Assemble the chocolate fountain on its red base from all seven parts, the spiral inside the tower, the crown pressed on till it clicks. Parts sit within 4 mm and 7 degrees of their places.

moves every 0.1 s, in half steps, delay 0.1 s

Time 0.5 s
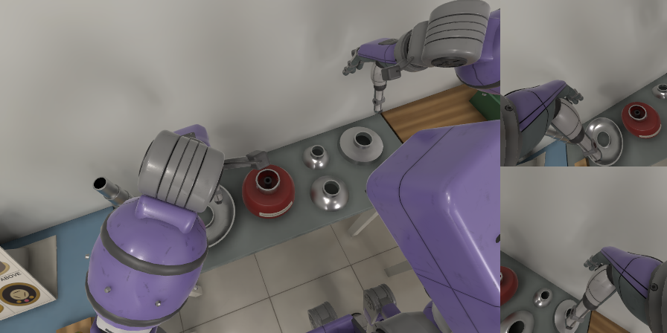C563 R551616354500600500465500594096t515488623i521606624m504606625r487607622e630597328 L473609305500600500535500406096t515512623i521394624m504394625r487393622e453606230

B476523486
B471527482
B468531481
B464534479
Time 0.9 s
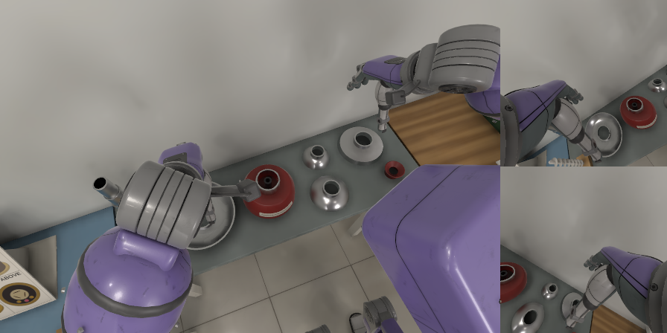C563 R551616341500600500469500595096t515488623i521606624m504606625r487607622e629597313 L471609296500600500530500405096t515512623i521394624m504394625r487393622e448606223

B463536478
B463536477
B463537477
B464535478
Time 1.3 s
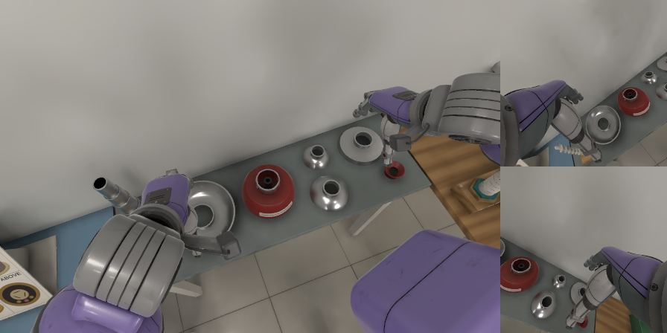C563 R550616320500600500477500597096t515488623i521606624m504606625r487607622e625597284 L466609281500600500523500403096t515512623i521394624m504394625r487393622e437606209

B467532480
B470528482
B474525484
B479521487
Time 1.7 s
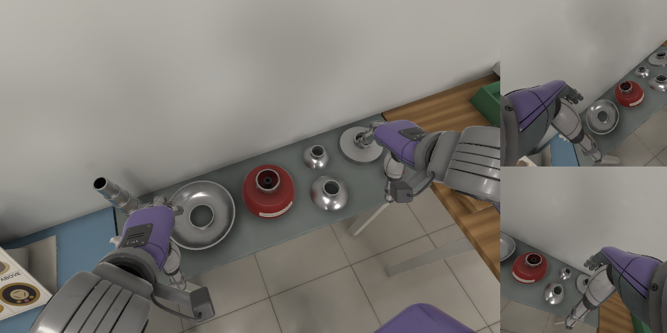C563 R548616304500600500482500598096t515488623i521606624m504606625r487607622e621597264 L462609270500600500518500402096t515512623i521394624m504394625r487393622e429606200

B485515491
B490509495
hold
hold
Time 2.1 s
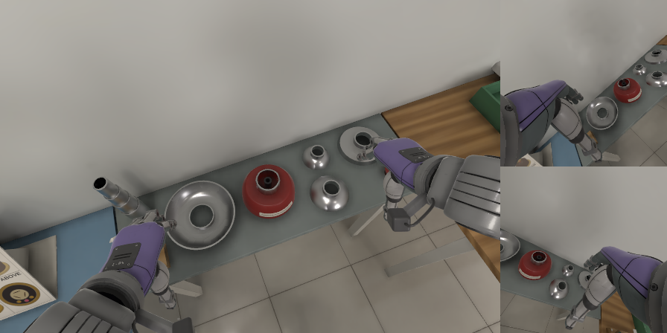C563 R547615299500600500484500599096t515488623i521606624m504606625r487607622e619597258 L460609266500600500516500401096t515512623i521394624m504394625r487393622e426606197

hold
hold
hold
hold
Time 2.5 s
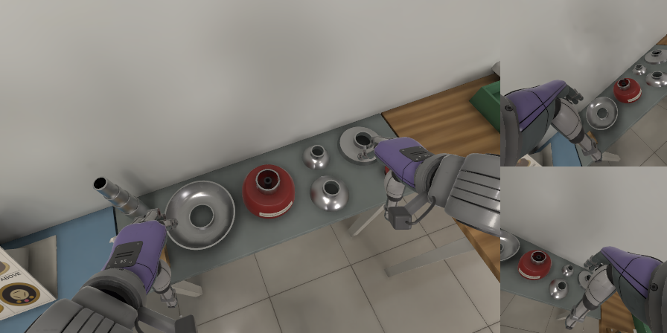C563 R547616299500600500484500599096t515488623i521606624m504606625r487607622e619597258 L461609267500600500516500401096t515512623i521394624m504394625r487393622e427606197

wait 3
Li501500500r500511501
Li502500500m501500500r500542494
Li502500500m502500500r502563467
Lr503549448
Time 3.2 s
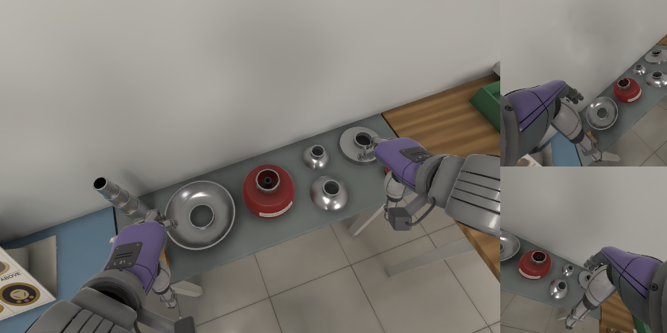C563 R547616299500600500484500599096t515488623i521606624m504606625r487607622e619597258 L461609267500600500516500401096t515512623i522395624m504394625r487411622e427606197

Lr502522457
Lr501503478
Lr500500492
Li500502501r500499496
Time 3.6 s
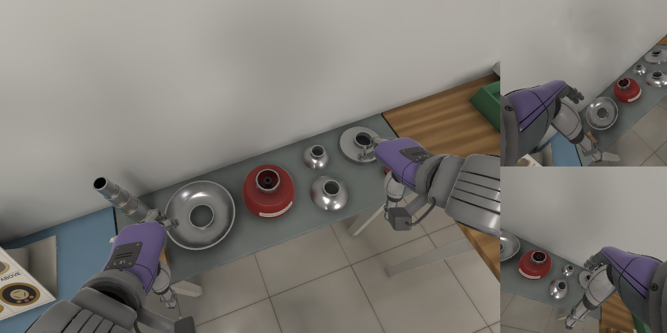C563 R547616299500600500484500599096t515488623i521606624m504606625r487607622e619597258 L461609267500600500516500401096t515512623i523394624m506394625r490461570e427606197

R502506510499500502500 L497510507t500499500i500504501
R509514524499502506500 L492526518t500490503i500508502m500505501r500500499
R514520537500506515500 L487550532500498500500t500498501i501502500m500503500
R516524543500508524500 L483568545500496500500t500492502i500502500
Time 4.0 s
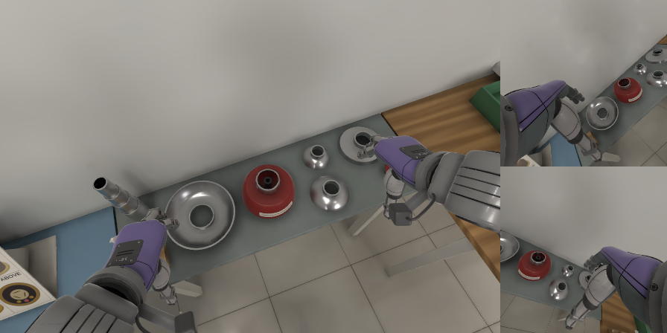C563 R548617302498600500485500599096t515488623i521606624m504606625r487607622e620598258 L460611268500600500516500401096t515510624i523399626m506395626r490460566e426608197

R518528546499508530500 L482580553500494500500t500481503i500507502m500507501r500499498
R520530547498510532500 L481586555500492500500t500497501i500501501m500502500r500500501
R520530547497510534500 L481588555500490500500t500507498i500496499r500500501
R520530547497510534500 L481586555502492501500e499522511
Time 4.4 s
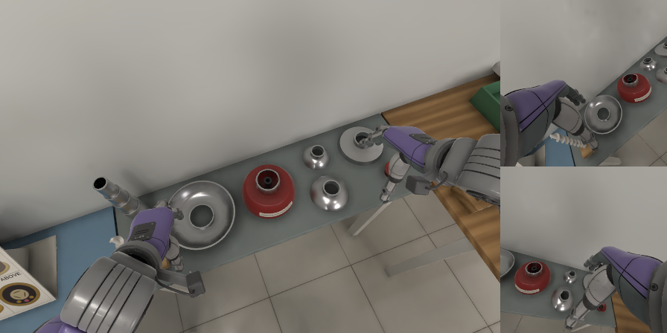C563 R551623311477597500491498600096t515488623i521606624m504606625r487607622e627607258 L456628279500600499520499402079t515496627i523404627m506401626r490459565e425614199

R522532548497510534500 L484588554502492501500i500497499e500522513
R523532546498510532500 L484588554502492501500e502524519
R522532543499510530500 L485588552502492501500e505524527
R520530538498510528500 L486588553500492500500e509522528
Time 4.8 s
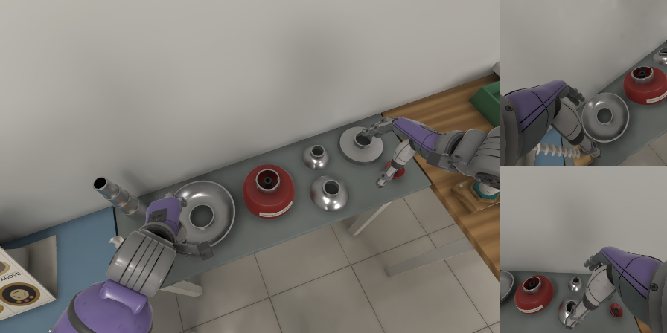C563 R555629321454589501499499600096t515488623i521606624m504606625r487607622e635617256 L452647291500600500526500404094t515508624i524398625m506399626r490460566e426619203

R517528534499508526500 L489590552501492498500
R516526532499508522500 L489590552502492501500
R512520526500506515500 L490586550502492501500
R509514519500502509500 L492584547502492501500
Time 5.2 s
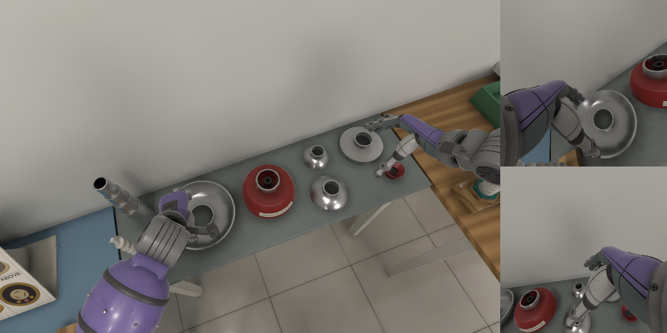C563 R558635329438579503505500600096t515488623i521606624m504606625r487607622e639624255 L450666302500600499532500405094t515508624i524399626m506399626r490460566e428625210

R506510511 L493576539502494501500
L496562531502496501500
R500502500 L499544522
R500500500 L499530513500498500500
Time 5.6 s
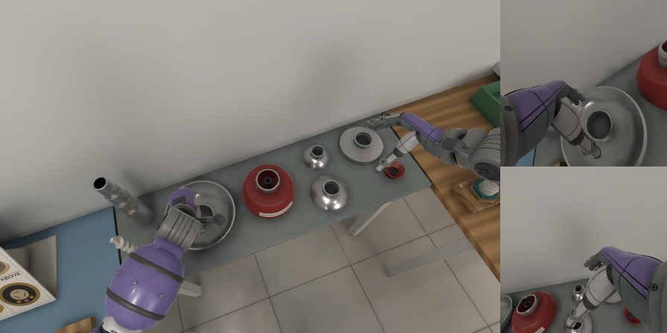C563 R560637332435576504506500600096t515488623i521606624m504606625r487607622e639626254 L449684312500600500536500407094t515508624i524399626m506399626r490460566e432632218

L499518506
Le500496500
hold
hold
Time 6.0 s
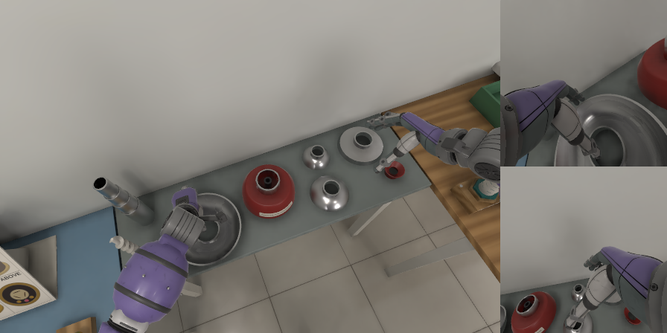C563 R560637332435576504506500600096t515488623i521606624m504606625r487607622e639626255 L448687313500600500537500407094t515508624i524399626m506399626r490460566e433633219

L502500496
L507494485
L512490470500502500500
L518494457
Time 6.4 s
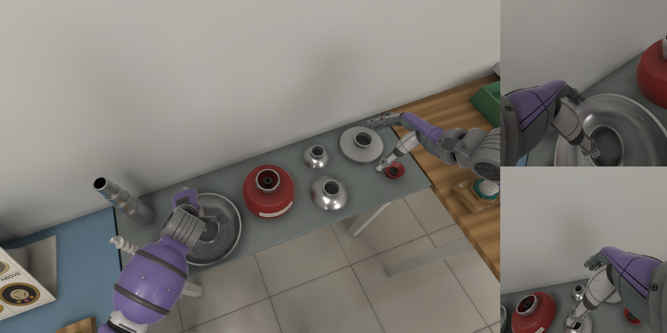C563 R560637332435576504506500600096t515488623i521606624m504606625r487607622e639626255 L449686312500600500537500407094t515508624i524399626m506399626r490460566e432632218

L521506455500504500500t500496501i500502500m500502500
L518518466t500494501
L508526482t500483502i500507501m500507500r500500498
L503532495t500499500i500501500m501500500r500500501
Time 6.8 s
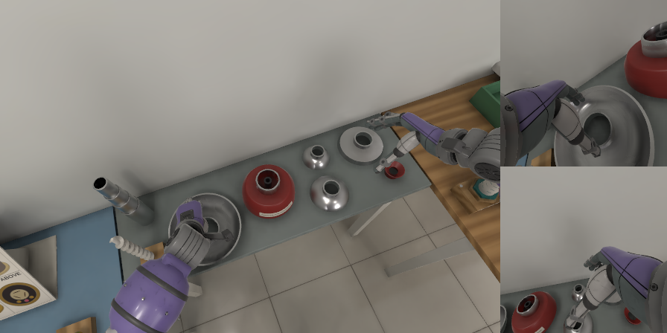C563 R560637332435576504506500600096t515488623i521606624m504606625r487607622e639626255 L453688303500600500535500406087t515503625i523401626m506401626r490460566e429633211

L500536500t500489501i500506501m500507500r500500499
L500536500t500507499i500499499m500499500r500500501e503506503
L500534500t500504499i500500499m500501500
L502528501t500503498i500501499m500504499
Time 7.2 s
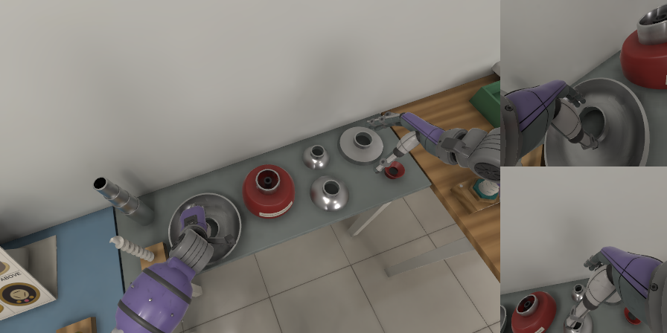C563 R559637332435576504506500600096t515488623i521606624m504606625r487607622e639626255 L453695302500600500535500406075t515496626i523406626m506406626r490460565e429635211

L500522500t500499499i500504500m500504500
L500510500t500497500i500505500m500505500
L500504500t500496500i500505500m500503500
Lt500491501m500504500r500500499
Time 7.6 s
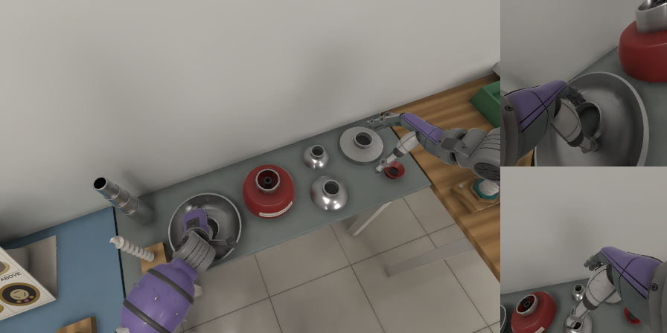C563 R559637332435576504506500600096t515488623i521606624m504606625r487607622e639626254 L453699302500600500535500406075t515499624i523408625m506409625r490460566e429636212

Lt501478499i500508500m500510499r500500497
Lt502466496i499515500m500516498
Lt502464495i499517500m500518497r500500497
Lt502463493i499520499m500521496r500500497
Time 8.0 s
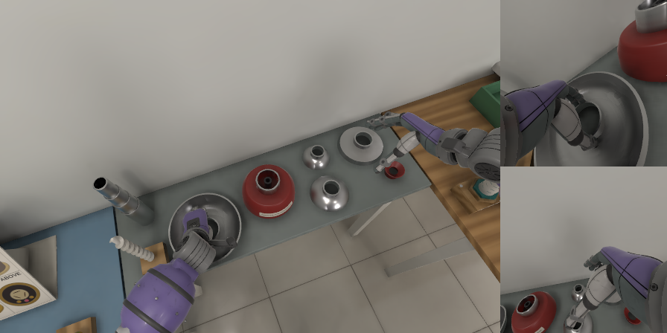C563 R560637332435576504506500600096t515488623i521606624m504606625r487607622e639626254 L453699302500600500535500406069t515494625i524410625m506410625r490460564e429637212

hold
Lr500500497
hold
L500496500r500499497
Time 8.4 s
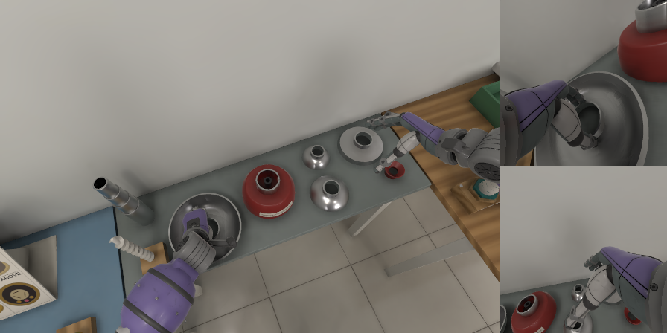C563 R560637332435576504506500600096t515488623i521606624m504606625r487607622e639626254 L453699302500600500535500406068t516494624i524411625m506411625r490460560e429637212

L500482500
L500462500
L502440501i498519499r500499498
L505420503500502500500
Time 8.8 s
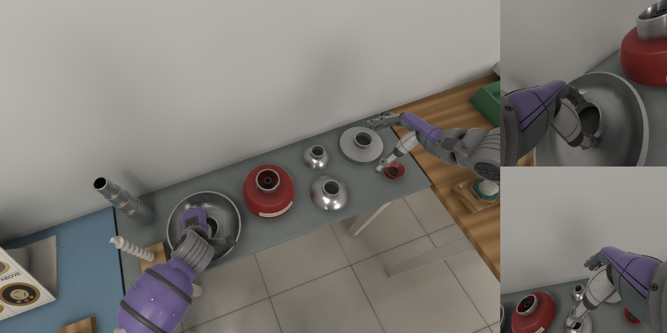C563 R559637332435576504506500600096t515488623i521606624m504606625r487607622e639626254 L453694302500600500535500406068t515494624i524411625m506411625r490459557e429635212

L514406509500504500500e503464508
L526402516500506500500e508462517
L544410529500506500500e522464539
L557426538500506500500e530472549
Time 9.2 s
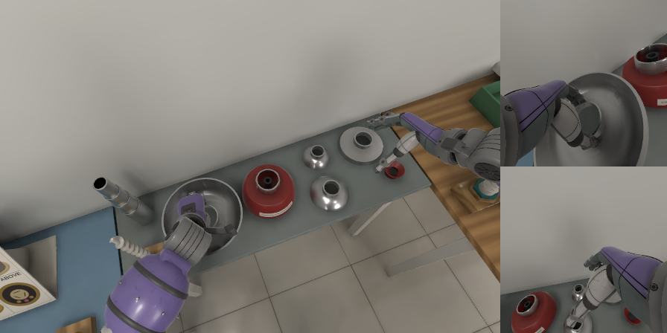C563 R559637332435576504506500600096t515488623i521606624m504606625r487607622e639626255 L459673306500600500531500405068t515494624i524411625m506411625r490458556e431627215

L573442547500506500500e542472561
L584466552500506500500e553480571
L590482557500506500500e561488573
L588496557500506500500e564496567
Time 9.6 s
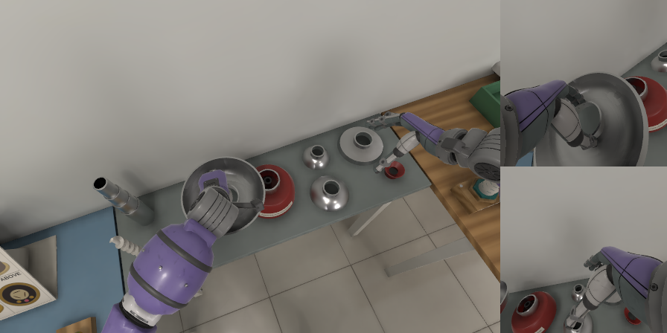C563 R559637332435576504506500600096t515488623i521606624m504606625r487607622e639626255 L474664315500600500527500404068t515494624i524411625m506411625r490458556e438623226

L583506554e563502558
L578512550502504501500e565506555
L568514543502504501500e558504542
L555516534502504501500e547504531
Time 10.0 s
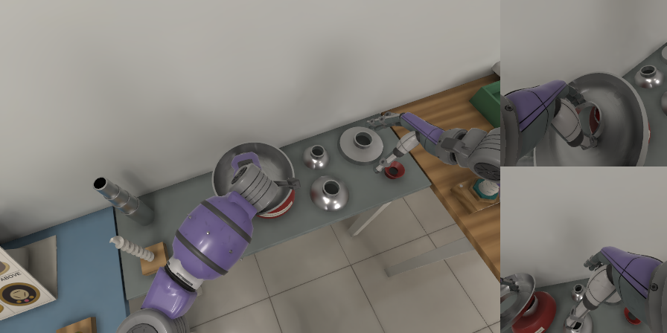C563 R559637332435576504506500600096t515488623i521606624m504606625r487607622e639626254 L492666327500600500524500403068t515494624i524411625m506411625r490458556e453623239

L534512522
L522510515
L510504507501500498500
L504500502
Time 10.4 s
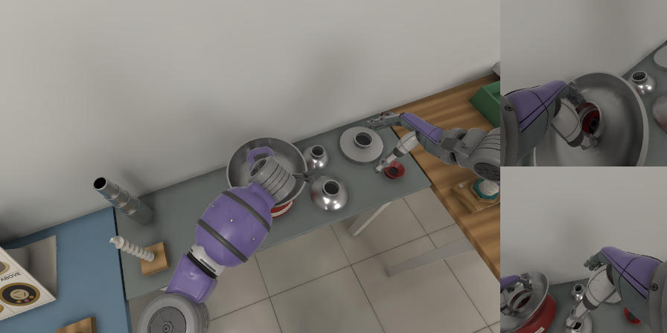C563 R559637332435576504506500600096t515488623i521606624m504606625r487607622e639626254 L499669331500600500523500403068t515494624i524411625m506411625r490458556e461624244

hold
hold
L499508497
L500516496
L501520498
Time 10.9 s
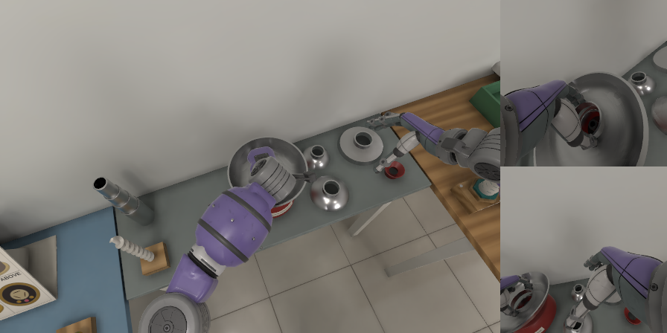C563 R560637332435576504506500600096t515488623i521606624m504606625r487607622e639626254 L499669331500600500523500403068t515494624i524411625m506411625r490458556e461625244

L500520500
L500520500
L500520500
L500524500
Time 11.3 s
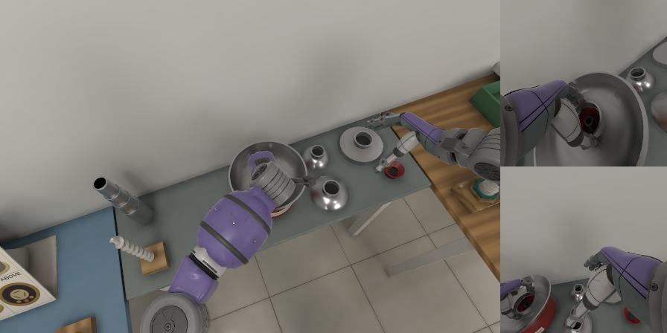C563 R560637332435576504506500600096t515488623i521606624m504606625r487607622e639626254 L499674331500600500523500403068t515494624i524411625m506411625r490458556e461627244

L500526500
L500524500
L500518500
L500510500
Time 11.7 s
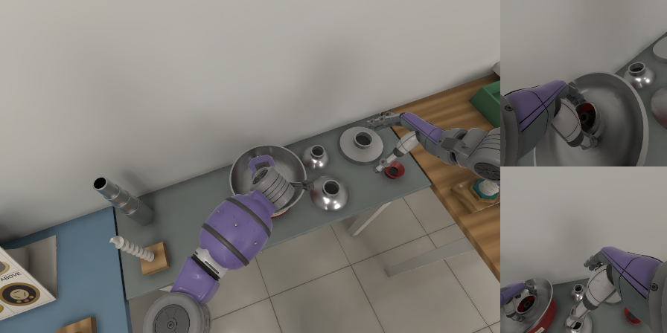C563 R560637332435576504506500600096t515488623i521606624m504606625r487607622e639626254 L499679331500600500523500403068t515494624i524411625m506411625r490458556e461630244

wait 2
Lt501481499i499510500m500510499
L500500500t500501500i500501500m500501500
Li500499500m500499500
Lt500501500i500498500m500498500
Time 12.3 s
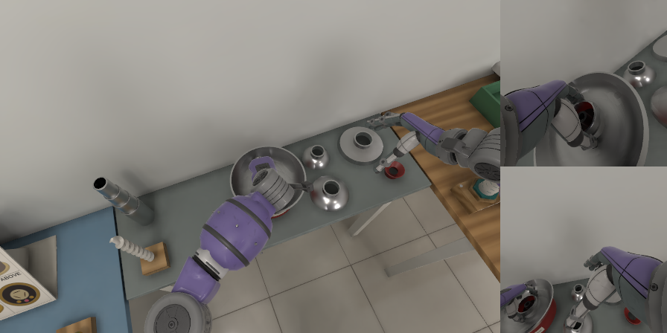C563 R560637332435576504506500600096t515488623i521606624m504606625r487607622e639626254 L499681331500600500523500403071t515496624i524410625m506410625r490458556e461631244

Lt500501500i500498500m500498500
Lt500501500i500497500m500497500
Lt500508500i500492500m500492500r500501504
Lt500508500r500502506
Lt500505500i499497500m500496500r500502506
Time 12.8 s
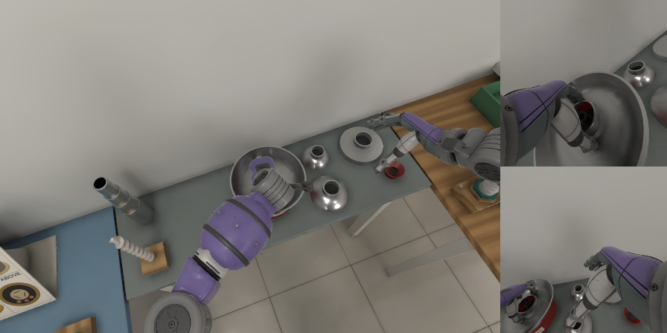C563 R560637332435576504506500600096t515488623i521606624m504606625r487607622e639626254 L499681331500600500523500403080t515500624i524405625m506405625r490458557e461631244

L500496500m500501500r500501506
L500482500m500501500r500500504e498484499
L500464500
L501452498r500500501
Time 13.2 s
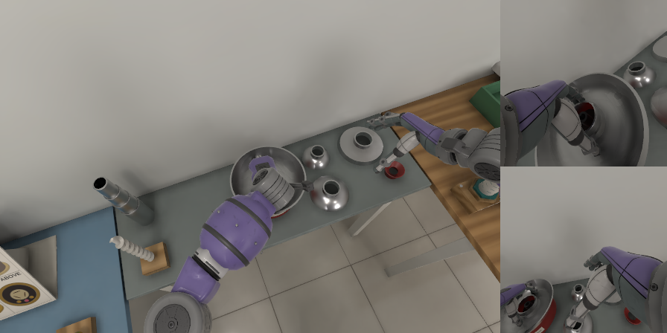C563 R560637332435576504506500600096t515488623i521606624m504606625r487607622e639626254 L499679331500600500523500403088t515505624i523402625m506402625r490460565e461629244

L499446497t500497500i500503500m500503500r500500501
L490442484503498499500t500492500i500508500m500509500
L478442468504496495500t500488500i500512500m500512500
L461444447509492491500t500489500i500512500m500512500
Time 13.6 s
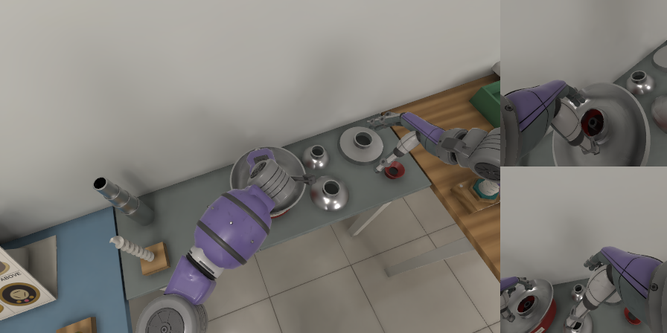C563 R560637332435576504506500600096t515488623i521606624m504606625r487607622e639626255 L498666328501600502524501403076t515499625i523408625m506408625r490460566e456623241

L449450430513486486500t500489500i500512500m500512500e417486433
L444456426517482482500t500490500i500505500m500505500e414494420
L443464427519480478500t500497500i500505500m500505500e421502415
L442470429520478476500t500497500e429510412
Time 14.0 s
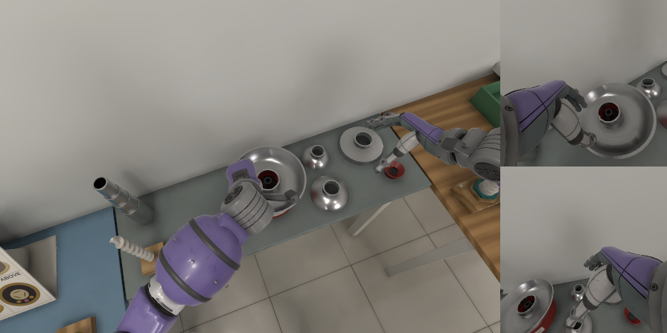C563 R559637332435576504506500600096t515488623i521606624m504606625r487607622e639626255 L488656316510599512533508406052t515487625i523420625m506420625r490460566e443621230

L441474428517478477500m500502500e436512406
L438476429519480478500t501485498i500507499m500507499r500500498e444512401
L437476431519480478500t500498500i500501500m500501500r500499500
L437484431519480478500t500502500i500498500m500499500r500500501
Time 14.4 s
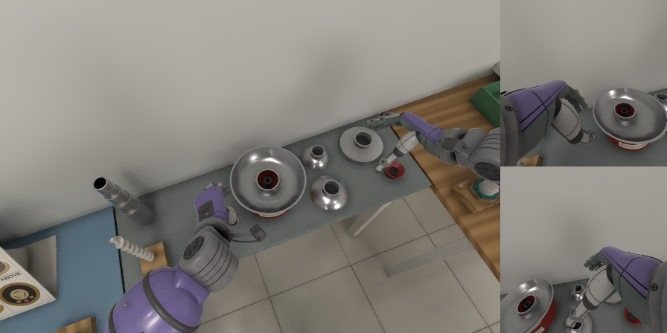C563 R560637332435576504506500600096t515488623i521606624m504606625r487607622e639626254 L476650302523593529550515414042t515481624i523424625m506424625r490460566e428624209

L436486433519478478500r500500501
L435488432519478478500m500498500
L430492432521480479500
L431496435521480479500
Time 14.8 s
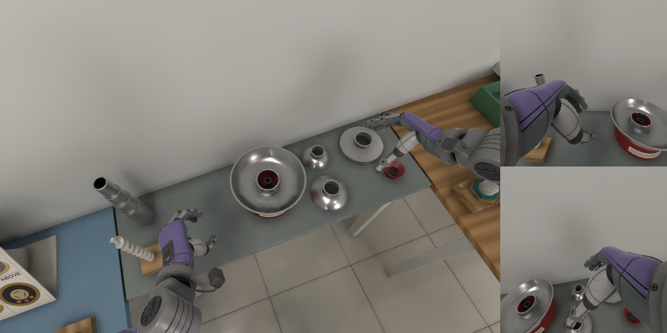C563 R560637332435576504506500600096t515488623i521606624m504606625r487607622e639626254 L462646287531582547565517426045t515483624i523423625m506423625r490460566e421627185

L430500437519478478500
L428504438520478476500
L428508442519480478500e524506392
L425514443521480479500e531512404
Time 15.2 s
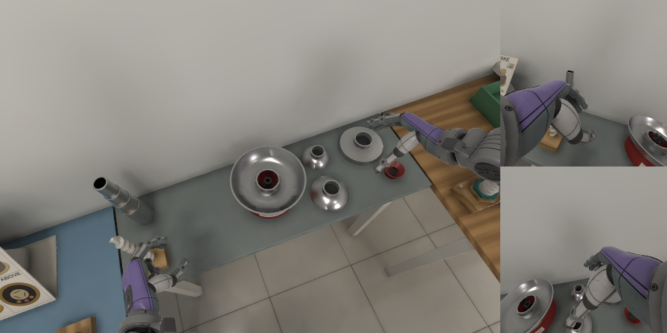C563 R560637332435576504506500600096t515488623i521606624m504606625r487607622e639626254 L446645274535568564579515441046t515483624i523422625m506423625r490460566e422627159

L425518448521480479500
L423524451519478478500
L422530455519478478500
L422536464520480481500
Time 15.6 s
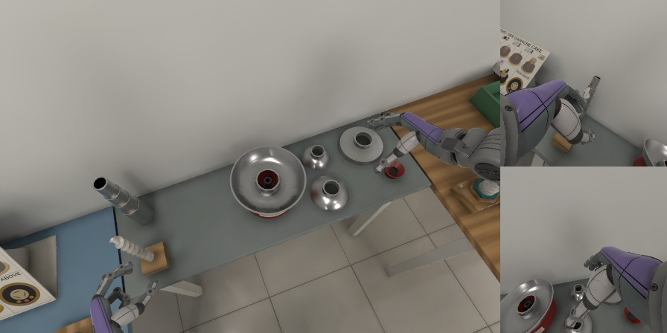C563 R560637332435576504506500600096t515488623i521606624m504606625r487607622e639626254 L427649262533549581590508458046t515483624i523422625m506423625r490460566e430631137

L424542474517482482500
L437544493513486486500
L455538508508492493500
L476526518503496497500
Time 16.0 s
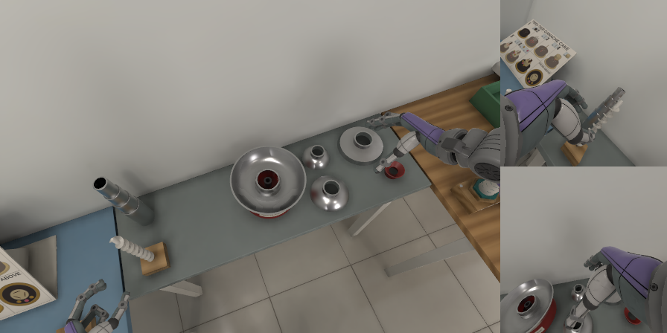C563 R560637332435576504506500600096t515488623i521606624m504606625r487607622e639626254 L413657259529535589595501469046t515483624i523422625m506423625r490460566e432639135

L491514520
L499504513500498500500
hold
hold
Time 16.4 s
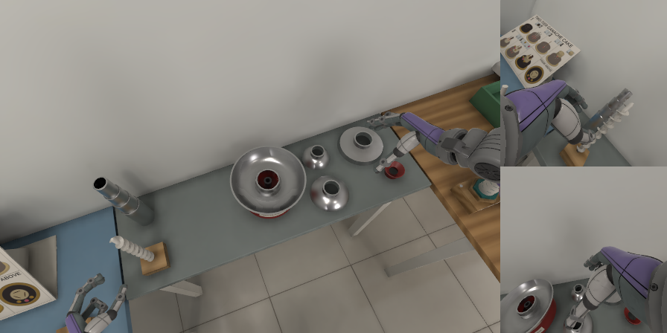C563 R560637332435576504506500600096t515488623i521606624m504606625r487607622e639626254 L410660262528534590595501470046t515483624i523422625m506423625r490460566e431640138

hold
L505504518
L510508536t500497500i500503500m500502500
L511508547t500495500i500505500m500505500
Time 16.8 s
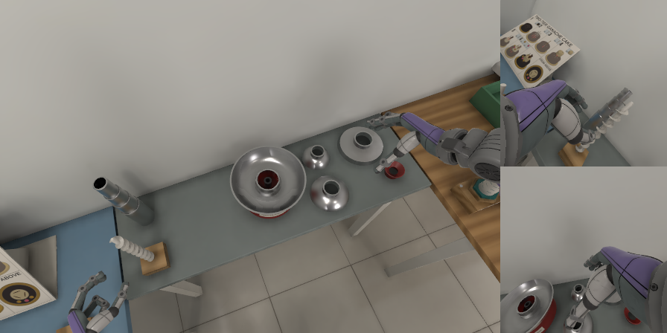C563 R560637332435576504506500600096t515488623i521606624m504606625r487607622e639626254 L411660264528534590596500470046t515483624i523422625m506423625r490460566e430641139

L511508547
L513506543t500498500i500501500m500501500
L512506536t500495500i500502500m500502500r500500498
L511506534t499500500i500501500m500501500r500500499e483478536
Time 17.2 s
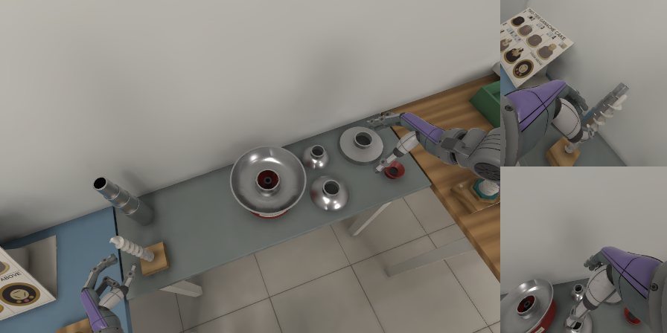C563 R559637332435576504506500600096t515488623i521606624m504606625r487607622e639626254 L414662275528534590595501470036t516478624i523427625m506427625r490460566e425641150

L509504533t500496500i500503500m500503500r500500499e484474539
L509504528t500497500i500504500m500504500r500500501e487476533
L506502520t500496500i500505500m500504500
L504504511t500497500i500505500m500504500
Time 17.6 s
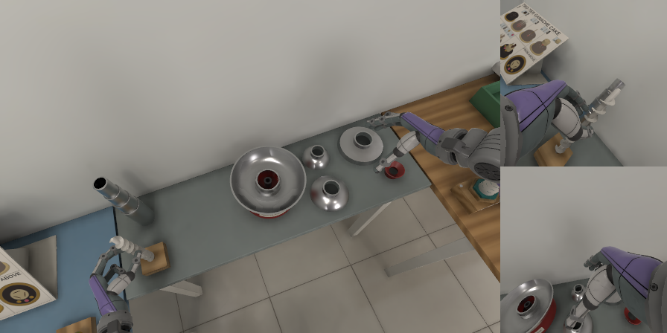C563 R560637332435576504506500600096t515488623i521606624m504606625r487607622e639626254 L416663280528534590596501470029t515475624i523431625m506431625r490460565e423637156

Lt500497500i500501500m500501500
L500500500t500494499i500502500m500502500r500500498
Lt500497500i500504500m500504500r500500501
Lt500497500i500505500r500500501
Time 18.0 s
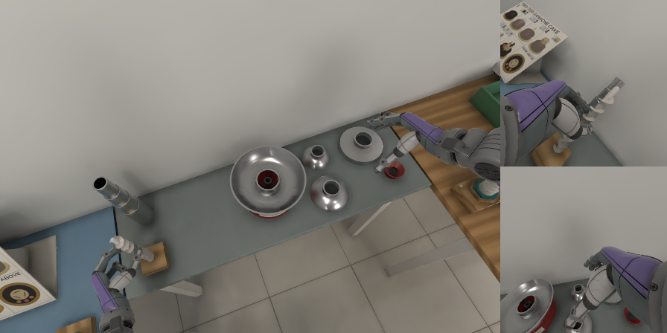C563 R560637332435576504506500600096t515488623i521606624m504606625r487607622e639626255 L416663281528534590596501470019t516469624i523435625m506434625r490460565e422636158

Lt499498500i500505500m500504500
Lt499497500i500505500m500504500
Lt500497500i500505500m500504500
Lt500496500i500505500m500505500
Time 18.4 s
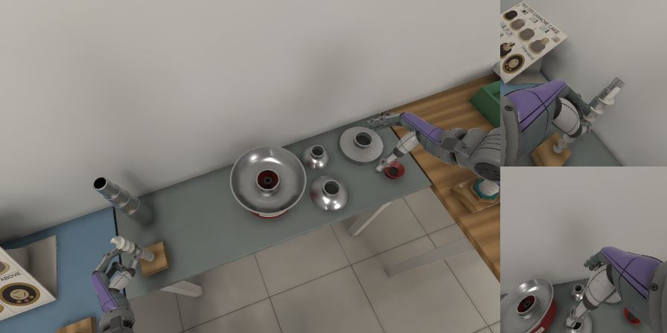C563 R560637332435576504506500600096t515488623i521606624m504606625r487607622e639626255 L416663281528534590596501470012t515467624i523441626m506439625r490460566e422636158

Lt500496500i500506500m500505500
Lt500501500i500506500m500505500
Li500501499m500505500
Lt501494498i499503498m500501499
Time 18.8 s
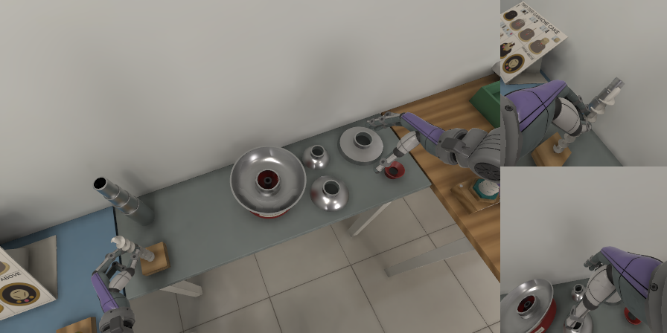C563 R560637332435576504506500600096t515488623i521606624m504606625r487607622e639626255 L416663281528534590596501470007t515467625i524445626m506444626r490460566e422636158

Lt501490498i499503499m500500499r500500497
hold
Li499504499r500500497
Lt500494498i499505498m500502499r500500497
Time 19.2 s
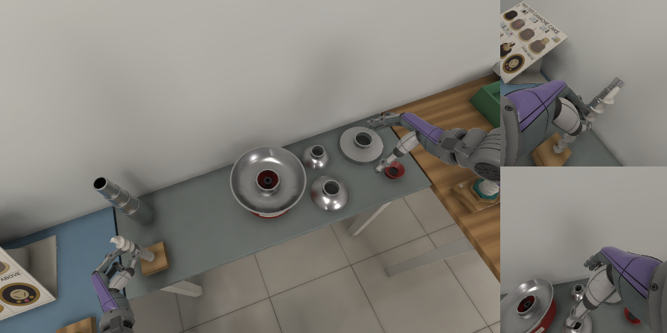C563 R560637332435576504506500600096t515488623i521606624m504606625r487607622e639626255 L416663281528534590596501470006t515465625i524444626m507443625r490460563e422636158

hold
L500498500
L500482500r500499498
L500464500
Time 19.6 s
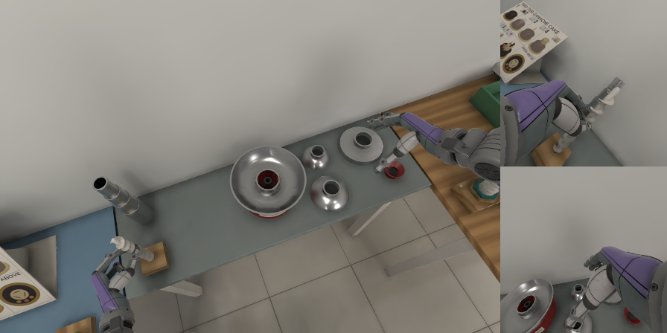C563 R560637332435576504506500600096t515488623i521606624m504606625r487607622e639626255 L416663281528534590596500470006t515465624i524445626m507444625r490460561e422636158

L504452502
L510446507
L529438518500504500500
L549432532500510500500
